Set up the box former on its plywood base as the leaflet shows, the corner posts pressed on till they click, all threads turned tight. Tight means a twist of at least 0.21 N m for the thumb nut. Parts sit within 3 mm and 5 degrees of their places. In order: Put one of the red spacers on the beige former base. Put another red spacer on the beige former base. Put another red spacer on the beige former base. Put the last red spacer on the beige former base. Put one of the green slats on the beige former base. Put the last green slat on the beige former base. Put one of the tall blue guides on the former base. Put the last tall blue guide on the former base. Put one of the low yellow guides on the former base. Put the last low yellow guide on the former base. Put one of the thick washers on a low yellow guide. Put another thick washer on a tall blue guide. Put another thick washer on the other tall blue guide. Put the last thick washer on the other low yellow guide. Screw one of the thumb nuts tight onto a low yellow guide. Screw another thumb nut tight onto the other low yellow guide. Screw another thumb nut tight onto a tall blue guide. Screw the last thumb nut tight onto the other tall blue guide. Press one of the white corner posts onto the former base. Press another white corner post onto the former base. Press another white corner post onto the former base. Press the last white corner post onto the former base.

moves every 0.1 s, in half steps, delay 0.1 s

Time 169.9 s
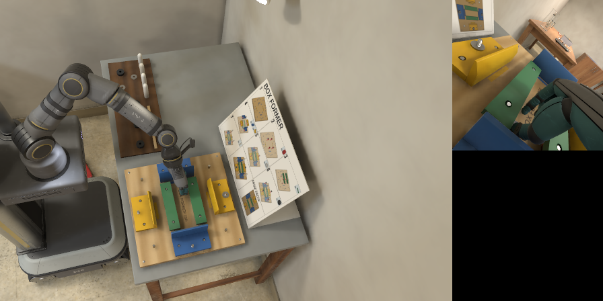C561 R493838396512599498526495404009t513524604i513555605m505537563e412757443

R502506487
R500506478t499500501
R498506470
R498506463
R500502461t499502500
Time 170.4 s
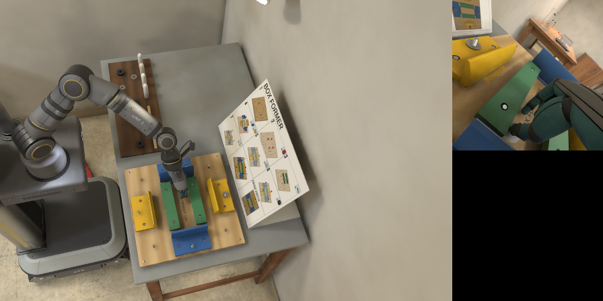C561 R493839393511599498526495404010t513523605i513555605m505537563e413757442

R499502458
R500502461
R499502466t499502499
R499502473
R501500481
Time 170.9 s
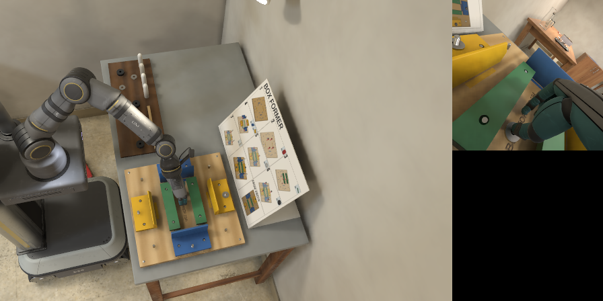C561 R492839386511599498526495404009t513524604i513555605m505537563e414757438

R501496488
R502488494
R501474496
R501460498
R501454498t500499500
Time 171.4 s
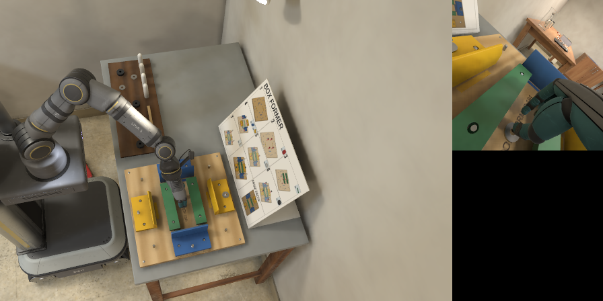C561 R492836384511599498526495404008t512525604i513555605m505537563e413755437

R500454500
R500466500
hold
hold
hold
